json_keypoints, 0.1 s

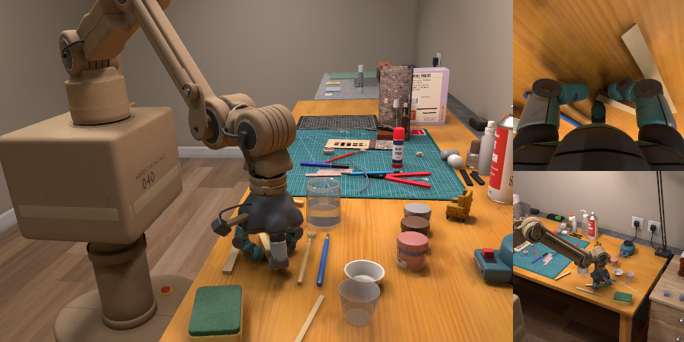R 566 -415 11, 0 0 -100, -39 92 0, 30, tips 0 -25 110, 22 13 110, -22 13 110. Camera 688 -1022 388, -21 92 -34, 98 20 -6
{"arm": {"points": [566.3, -415.3, 131.1, 576.0, -438.2, 11.1, 556.4, -392.5, 11.1], "thumb": [0.0, -25.0, 109.9], "index": [22.0, 12.7, 109.7], "middle": [-22.0, 12.7, 109.7]}}

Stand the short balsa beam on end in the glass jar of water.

{"arm": {"points": [566.6, -415.3, 131.1, 575.4, -436.2, 11.1, 557.6, -394.6, 11.1], "thumb": [0.0, -21.0, 109.9], "index": [19.0, 10.7, 109.7], "middle": [-19.0, 10.7, 109.7]}}
